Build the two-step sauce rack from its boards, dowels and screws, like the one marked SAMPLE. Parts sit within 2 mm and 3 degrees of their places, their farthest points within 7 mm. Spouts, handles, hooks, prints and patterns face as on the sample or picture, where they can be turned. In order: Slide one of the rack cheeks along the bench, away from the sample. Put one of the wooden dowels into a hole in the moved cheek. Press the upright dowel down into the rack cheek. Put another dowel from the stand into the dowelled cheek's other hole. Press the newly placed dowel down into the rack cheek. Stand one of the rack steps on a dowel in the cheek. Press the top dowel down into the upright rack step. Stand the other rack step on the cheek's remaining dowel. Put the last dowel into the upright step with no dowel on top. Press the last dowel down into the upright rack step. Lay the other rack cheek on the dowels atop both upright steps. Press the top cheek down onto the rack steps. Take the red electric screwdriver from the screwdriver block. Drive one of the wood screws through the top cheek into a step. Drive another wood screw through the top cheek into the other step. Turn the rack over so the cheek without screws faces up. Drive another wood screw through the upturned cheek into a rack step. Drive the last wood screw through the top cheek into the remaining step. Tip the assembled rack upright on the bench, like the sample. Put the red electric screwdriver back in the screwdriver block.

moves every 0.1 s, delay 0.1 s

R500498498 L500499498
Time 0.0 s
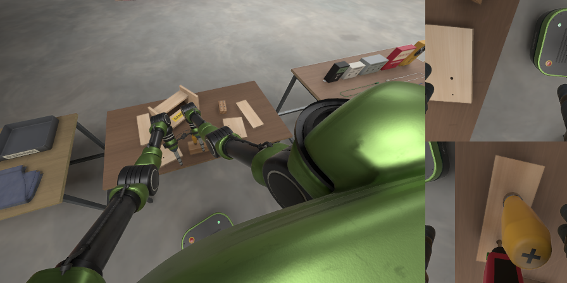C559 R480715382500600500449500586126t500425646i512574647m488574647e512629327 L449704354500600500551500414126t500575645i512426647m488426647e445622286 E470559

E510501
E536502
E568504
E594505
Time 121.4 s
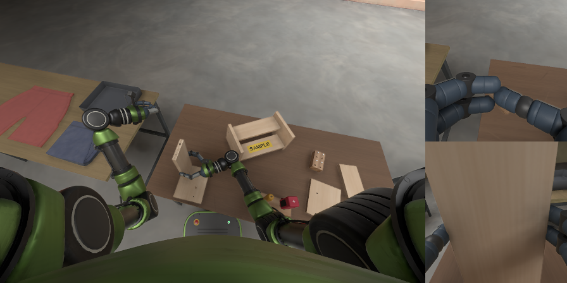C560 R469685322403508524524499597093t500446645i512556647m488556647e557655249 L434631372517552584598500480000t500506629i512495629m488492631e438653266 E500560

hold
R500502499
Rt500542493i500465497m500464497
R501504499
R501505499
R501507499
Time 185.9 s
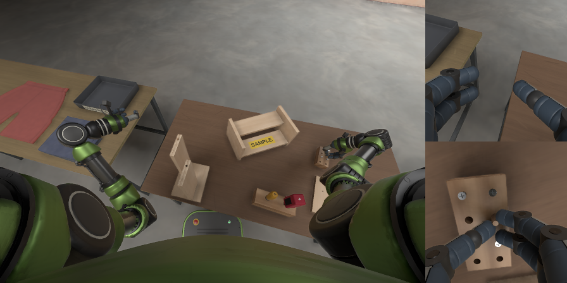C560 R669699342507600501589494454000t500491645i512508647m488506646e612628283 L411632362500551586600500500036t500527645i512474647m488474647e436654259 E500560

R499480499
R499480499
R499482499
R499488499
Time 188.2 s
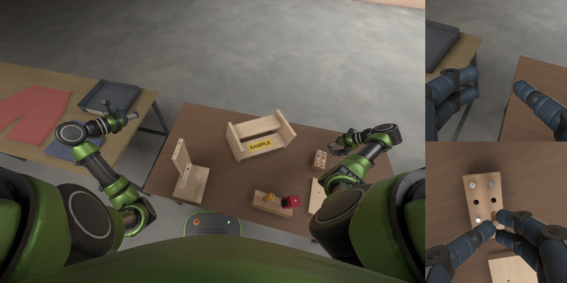C560 R669690342507600501589494454000t500491645i512508647m488506646e611628283 L411630362500551586600500500036t500527645i512474647m488474647e435652260 E500560

R499470499e500470501 L499471499e499471501
R499472499e500470501 L499472499e500471500
R499470499e500470501 L499471499e500471501
R499470499e500470501 L499471499e500471501
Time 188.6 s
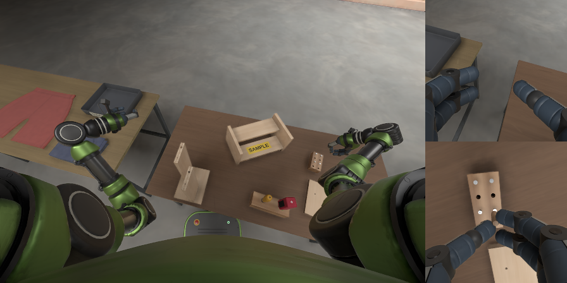C560 R669690342507600501589494454000t500491645i512508647m488506646e611628283 L411630362500551586600500500036t500527645i512474647m488474647e435652260 E500560

R499469499e500470501 L499471499e500471501
R499471499e500470501 L499471499e500471500
R499471499e500470501 L499472499e500471500
R499471499e500470501 L499472498e500471500
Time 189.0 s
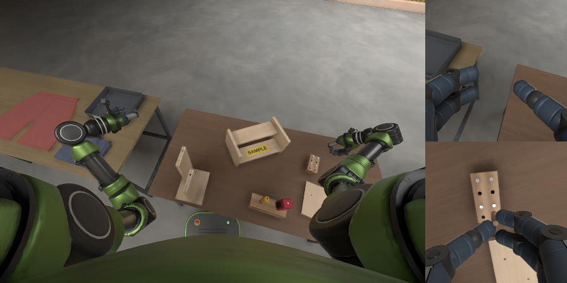C560 R669690342507600501589494454000t500491645i512508647m488506646e611629283 L411630362500551586600500500036t500527645i512474647m488474647e435653260 E500560

R499474499e500470501 L499475498e501472499
R499479499e501473501 L499480498e502475498
R499487498e501481501 L499488499e502483498
hold
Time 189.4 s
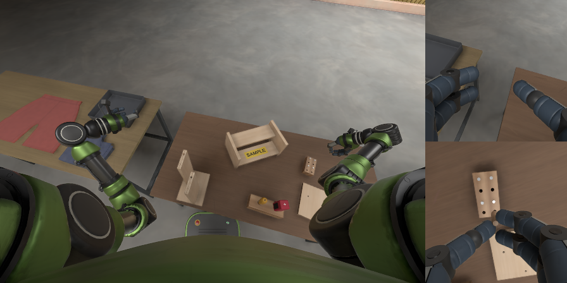C560 R669691342507600501589494454000t500491645i512508647m488506646e611629283 L411632362500551586600500500036t500527645i512474647m488474647e436654259 E500560

hold
R499498499
hold
hold
R495498503
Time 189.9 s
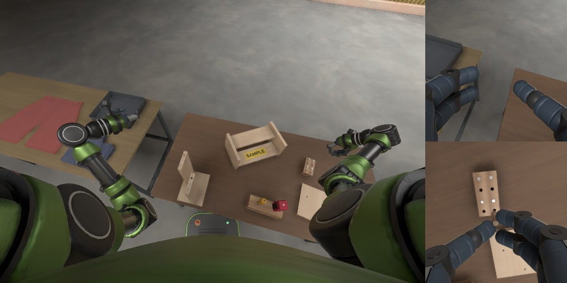C560 R669691342507600501589494454000t500491645i512508647m488506646e611629283 L411632362500551586600500500036t500527645i512474647m488474647e436654259 E500560

R489498507499499499500
R477497516498498498500
R466497525498497498500
R454496533498496497500
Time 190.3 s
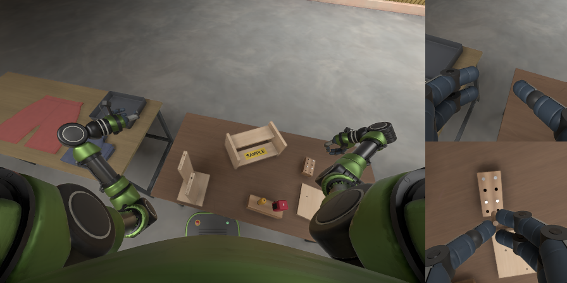C560 R662691348508600499590492456000t500491645i512508647m488506646e607631285 L411632362500551586600500500036t500527645i512474647m488474647e436654259 E500560

R446495538498496497500
R439495538497495497500
R436494537497495497500
R433494534497495497500
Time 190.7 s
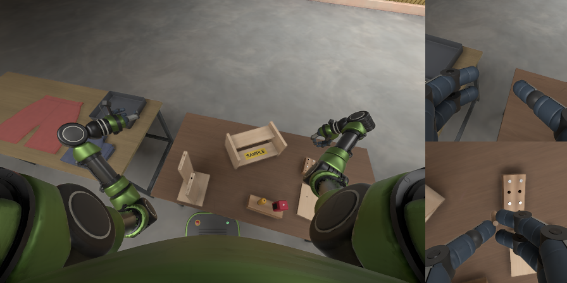C560 R644690359512599496591488461000t500491645i512508647m488506646e598634289 L411632362500551586600500500036t500527645i512474647m488474647e436654259 E500560

R432494531498496497500 L499499498
R431494528499496497500
R429494525499496497500
R428493521499496497500
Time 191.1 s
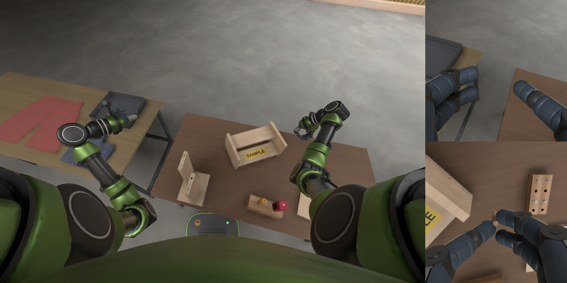C560 R623688369516599495592483465000t500491645i512508647m488506646e588638291 L411632362500551586600500500036t500527645i512474647m488474647e436654259 E500560

R427493518499496498500
R427493514500496498500
R427493511500496498500
R426492507500496498500
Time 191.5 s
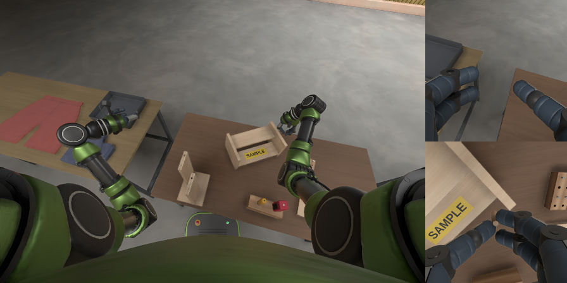C560 R603687373518598495593481469000t500491645i512508647m488506646e577641291 L411632362500551586600500500036t500527645i512474647m488474647e437654259 E500560

R426492504500496498500
R426491500500496499500
R426491497501496499500
R426491493501496499500
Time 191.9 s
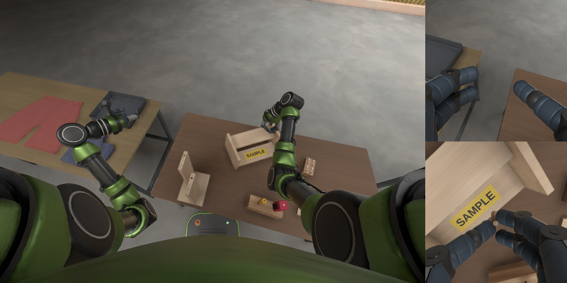C560 R580684374521598496594479473000t500491645i512508647m488506646e568644289 L411632362500551586600500500036t500527645i512474647m488474647e437654259 E500560

R426491489501496499500
R427490486501496500500
R428490482501496500500
R430490479501496501500
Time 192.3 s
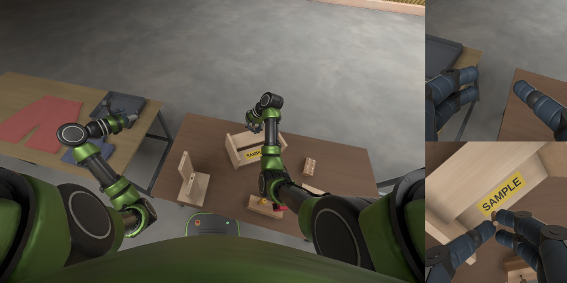C560 R557681371522597498595478477000t500491645i512508647m488506646e560646285 L411632362500551586600500500036t500527645i512474647m488474647e437654259 E500560

R431490475501496501500
R432489472501497501500
R434489468501497501500
R436489464502496502500
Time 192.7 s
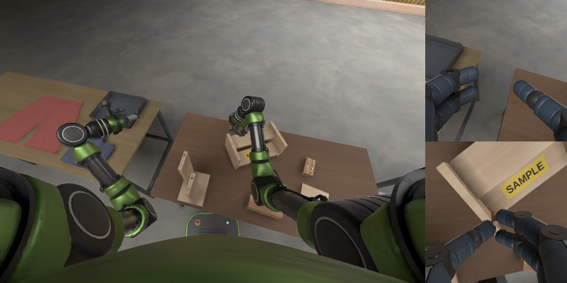C560 R535678363522598500596478480000t500491645i512508647m488506646e553649279 L411632362500551586600500500036t500527645i512474647m488474647e437654259 E500560

R438489461
R440488458501496503500
R442488455501496503500
R444487452501496503500
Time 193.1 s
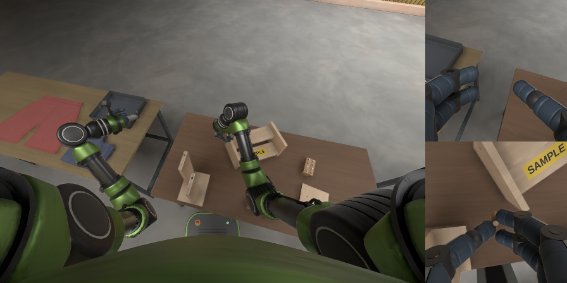C560 R516675351520598503597481484000t500491645i512508647m488506646e549651272 L411632362500551586600500500036t500527645i512474647m488474647e437654259 E500560

R447488449501496503500
R450487447500496504500
R453487444500496504500
R457486442500496505500
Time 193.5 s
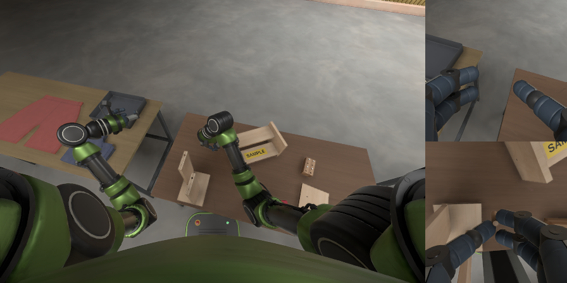C560 R499671335517599505598484488000t500491645i512508647m488506646e547653265 L411632362500551586600500500036t500527645i512474647m488474647e437654259 E500560

R460486439499496505500
R463485437499496505500
R467485436499496505500
R472485438499496505500
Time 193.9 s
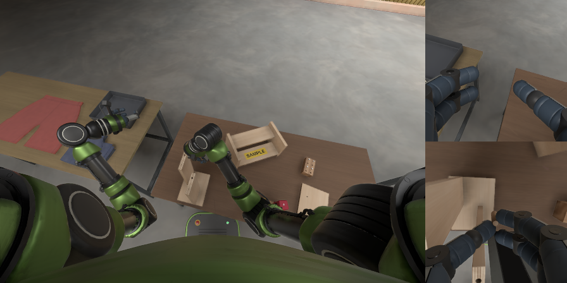C560 R487666317512599505599489493000t500491645i512508647m488506646e547654258 L411632362500551586600500500036t500527645i512474647m488474647e437654259 E500560

R477487444498496505500
R484489456498497504500
R490493469498498503500
R495496482
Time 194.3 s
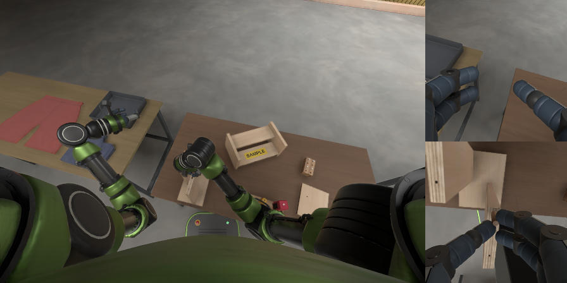C560 R480663301507600504600493496000t500491645i512508647m488506646e549655254 L411632362500551586600500500036t500527645i512474647m488474647e437654260 E500560

hold
R500499496
hold
hold
hold
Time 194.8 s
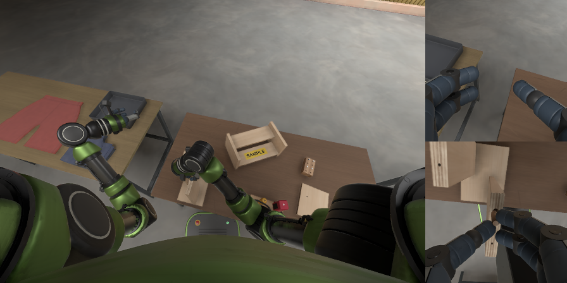C560 R479663300507600503600493497000t500491645i512508647m488506646e549655253 L411632362500551586600500500036t500527645i512474647m488474647e437654259 E500560

hold
R502500498
R503500498
hold
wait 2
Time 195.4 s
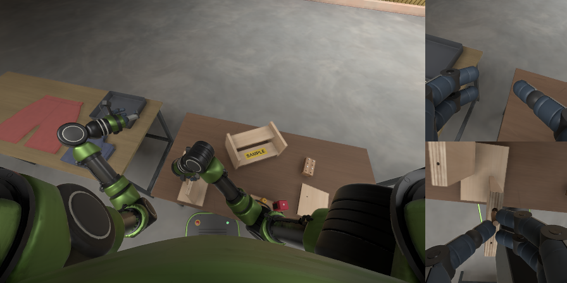C560 R480663299507600503600493497000t500491645i512508647m488506646e549655253 L411632362500551586600500500036t500527645i512474647m488474647e437654259 E500560

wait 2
R501500499
R501500500
R502501500
R502501500
R502502500
hold
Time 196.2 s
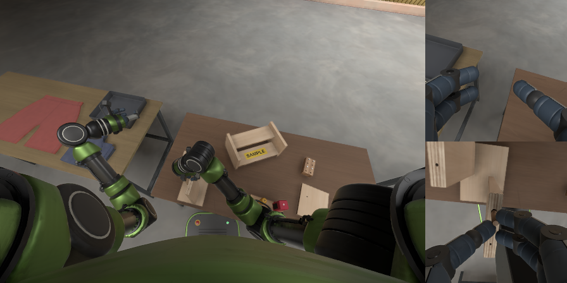C560 R480663300507600503600494497000t500491645i512508647m488506646e550655252 L411632362500551586600500500036t500527645i512474647m488474647e437654259 E500560

R501502499
R501502498
R501503498
R501504498
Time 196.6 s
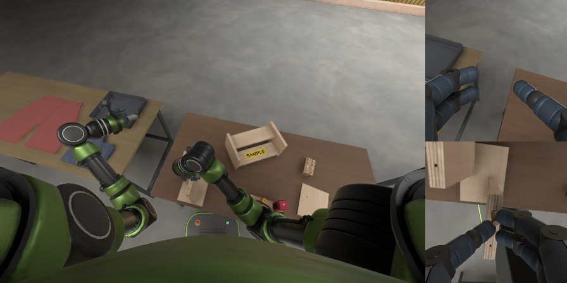C560 R480664300507600503600493497000t500491645i512508647m488506646e550655252 L411632362500551586600500500036t500527645i512474647m488474647e437654259 E500560

R501504498
R501504498
R501503498
R501503499
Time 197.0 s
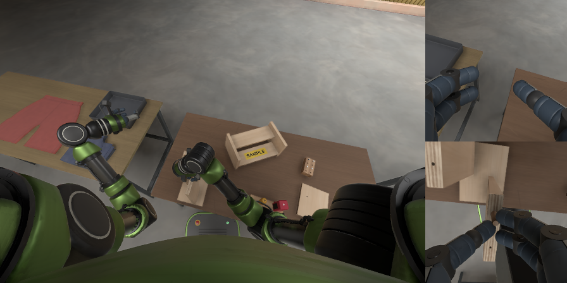C560 R480665300507600503600493497000t500491645i512508647m488506646e551655252 L411632362500551586600500500036t500527645i512474647m488474647e437654259 E500560

Rt500501500i500496499
Ri500499500
Rt500499500i500501500m500501500
Rt500498500i500502500m500503500
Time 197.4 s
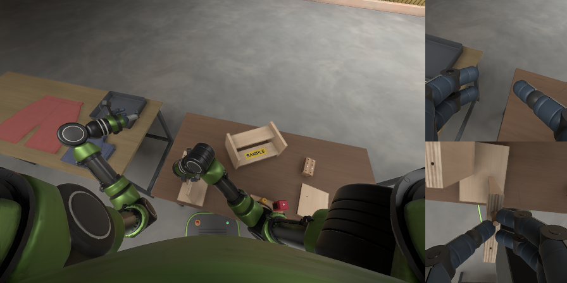C560 R480666300507600503600493497001t500490646i512510647m488506646e551655252 L411632362500551586600500500036t500527645i512474647m488474647e437654260 E500560

Rt500496500i500503500m500504500
Rt500495500i500504500m500505500
Ri500504500m500505501
Rm500505501
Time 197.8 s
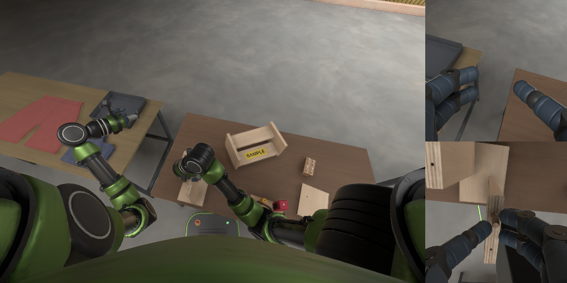C560 R480666300507600503600493497009t500485646i512513647m488511646e551655251 L411632362500551586600500500036t500527645i512474647m488474647e437654259 E500560

hold
Ri500501499
hold
R501494499
R502489499
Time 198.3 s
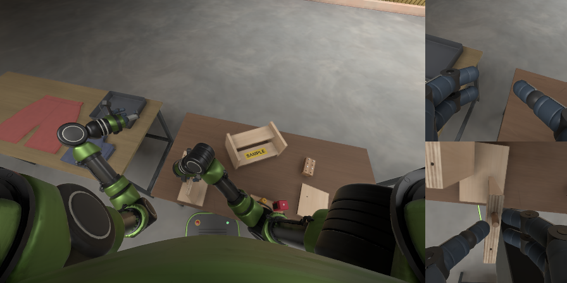C560 R480666300507600503600493497012t500485646i512515646m488514646e551655251 L411632362500551586600500500036t500527645i512474647m488474647e437654259 E500560

R502484499
R501483499
R501487498
hold
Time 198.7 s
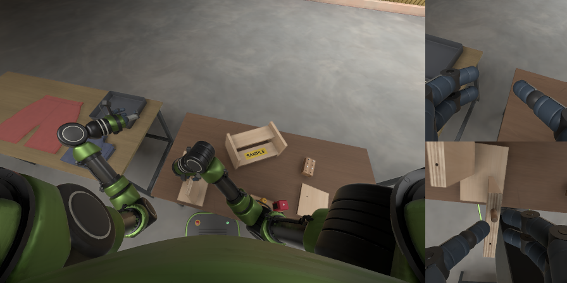C560 R480661300506600503600494497012t500485646i512515646m488514646e549655253 L411632362500551586600500500036t500527645i512474647m488474647e437654259 E500560

hold
hold
hold
R502499500
R503500500
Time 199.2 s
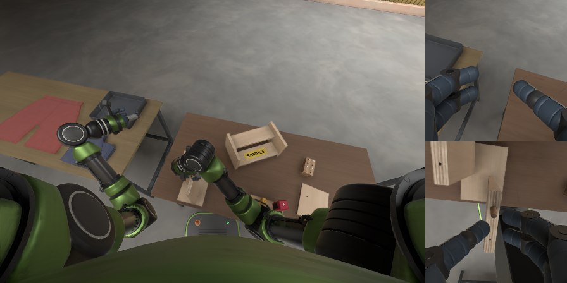C560 R480660299507600503600493497012t500485646i512515646m488514646e548654253 L411632362500551586600500500036t500527645i512474647m488474647e437654259 E500560

R506500501
R508500501
R510501502
R510502502
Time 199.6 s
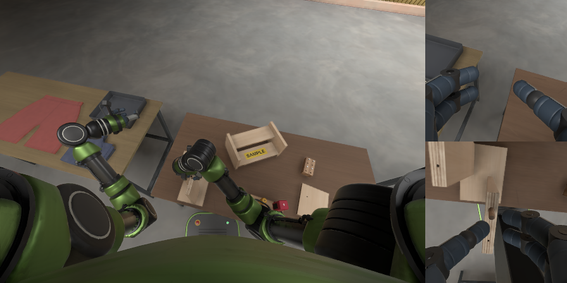C560 R482660300507600503600494497012t500485646i512515646m488514646e549655253 L411632362500551586600500500036t500527645i512474647m488474647e437654259 E500560

R508504501
R505505500
R503508500
R502510500
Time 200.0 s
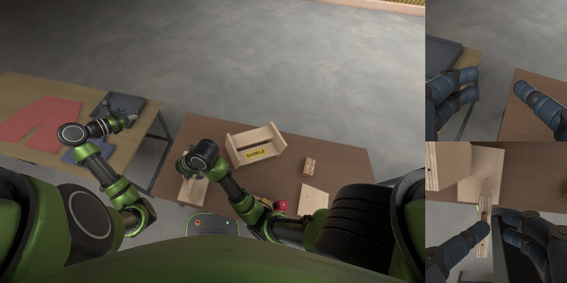C560 R483662301507600503600494497012t500485646i512515646m488514646e551655252 L411632362500551586600500500036t500527645i512474647m488474647e437654259 E500560

R502512499
R502514499
R502516499
R502517499t500498501
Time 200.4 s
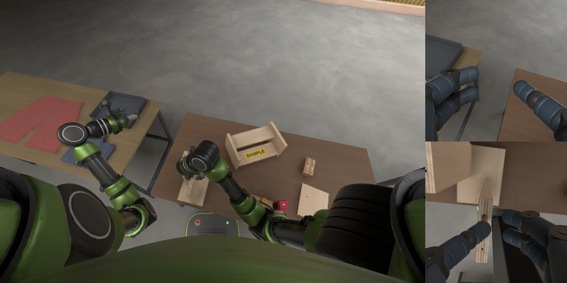C560 R483665301506600503600494497011t500486645i512515646m488514646e553655251 L411632362500551586600500500036t500527645i512474647m488474647e437654260 E500560

R502517499t500497501
R503517499t500496502
R503516499t500495503
R504515499t500493504
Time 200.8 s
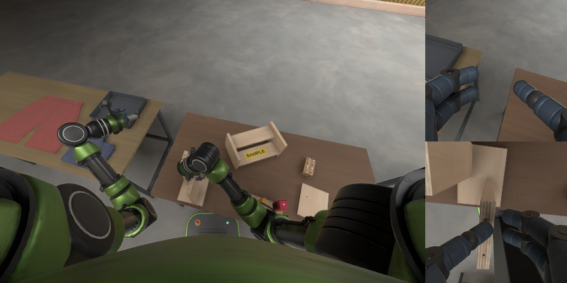C560 R483667302505600504600495497008t500489643i512515646m488514646e554655250 L411632363500551586600500500036t500527645i512474647m488474647e437654260 E500560

Rt500491504
Rt500489505
Rt500488506
Rt500487506
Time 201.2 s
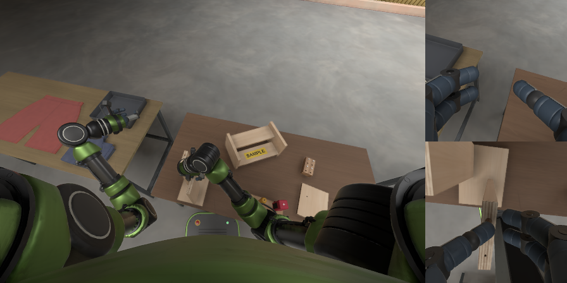C560 R483668302504600504600496497007t500490642i512515646m488514646e554655250 L411632363500551586600500500036t500527645i512474647m488474647e437654260 E500560

Rt500486506
Rt500485507
Rt500484507
Rt500484507
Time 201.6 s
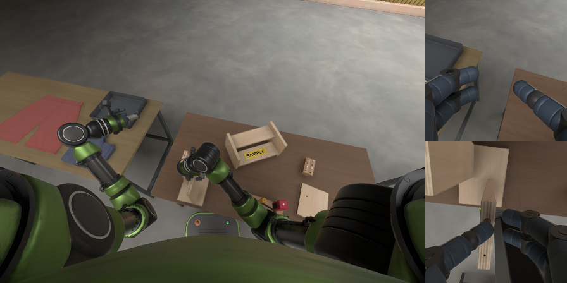C560 R483667302504600504600496497009t500488644i512515646m488514646e554655250 L411632363500551586600500500036t500527645i512474647m488474647e437654260 E500560

R504515499t500484506
R504513499t500484506
R504508499t500483506
R503501499
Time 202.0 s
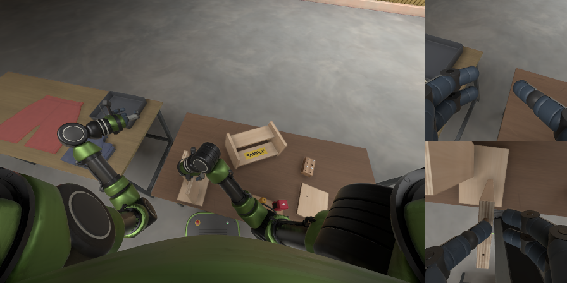C560 R483667302504600504600496497012t500485646i512515646m488514646e554655250 L411632363500551586600500500036t500527645i512474647m488474647e437654260 E500560

R503492499
R501486499t500485504
R500483499t500491502
R500483498t500508497
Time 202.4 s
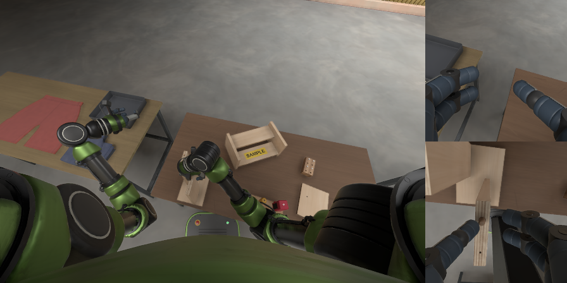C560 R484664301506600503600494497026t500471650i512515646m488514646e552655251 L411632362500551586600500500036t500527645i512474647m488474647e437654259 E500560

Rt500512496
Rt500511496
hold
hold
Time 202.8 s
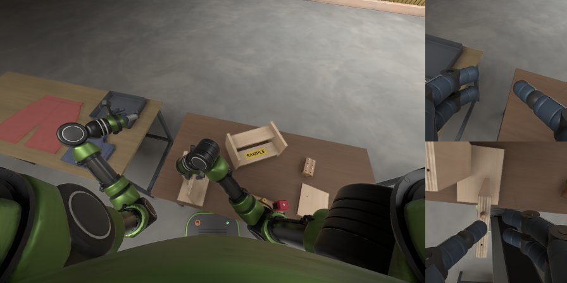C560 R484661301507600503600493497014t500483646i512515646m488514646e551655252 L411632362500551586600500500036t500527645i512474647m488474647e437654260 E500560

hold
hold
B500498499
B499490493
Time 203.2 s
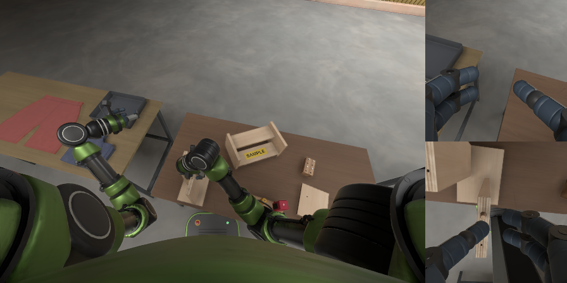C560 R484661301507600503600493497013t500484645i512515646m488514646e551655252 L411632362501551586600499500036t500527645i512474647m488474647e437654259 E500560

B498479485
R505499499 B497467477
B497457470
B495448463
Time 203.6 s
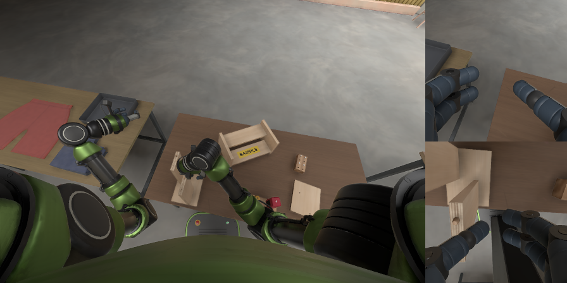C560 R486661301507600503600493497013t500484645i512515646m488514646e550655253 L413632362501551586600499500036t500527645i512474647m488474647e436654258 E500560

B494441459
B493436456
B493434454
B493434453
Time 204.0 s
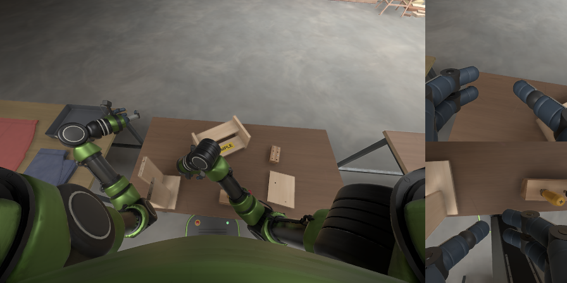C560 R484661300507600503600494497013t500484645i512515646m488514646e546655253 L411632362500551586600500500036t500527645i512474647m488474647e433654258 E500560

B493436454
B493440457
B494447461
B496455467
